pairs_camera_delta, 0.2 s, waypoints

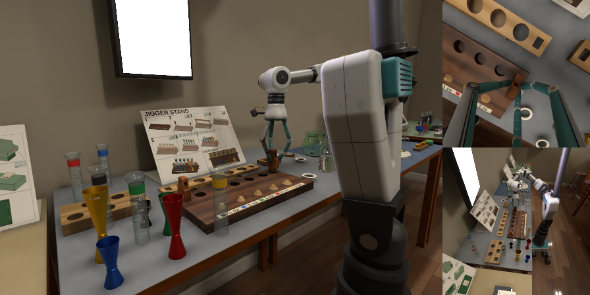R 195 44 871, -1 99 14, 81 -8 59, 13, tips 0 -18 199, 6 8 197, -6 8 197. Base. Camera 308, -3 -98 -21

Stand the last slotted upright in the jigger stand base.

position x=+0 y=+7 z=+2 rotation rx=-0.2 ry=+0.0 rz=+0.2 grip=-13 thumb thumb_x=+0 thumb_y=+13 thumb_z=-4 index index_x=-6 index_y=-8 index_z=-3 middle middle_x=+5 middle_y=-7 middle_z=-3 | base forward=+0 left=+0 turn_left=+0.0
